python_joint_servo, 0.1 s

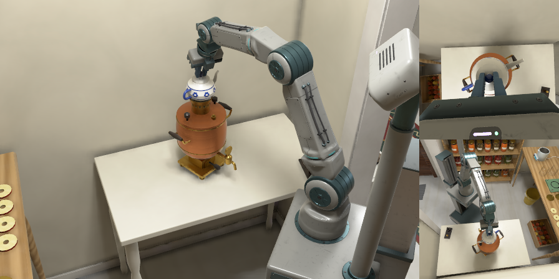R joints 14 21 -18 83 1 53 14, 588 -297 435, 30 -28 -91, -69 -73 0, 16. Torso joints 534. Base. Camera -27 1106 1356, 30 -72 -62, -92 -38 0
arm.servo_j([0.246, 0.373, -0.309, 1.454, 0.017, 0.921, 0.239])
arm.gripper.move(0.016)
torso.move(0.534)
base.move(0.000, 0.000, 0.000)

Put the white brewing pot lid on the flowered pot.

arm.servo_j([0.246, 0.376, -0.308, 1.465, 0.018, 0.907, 0.239])
arm.gripper.move(0.000)
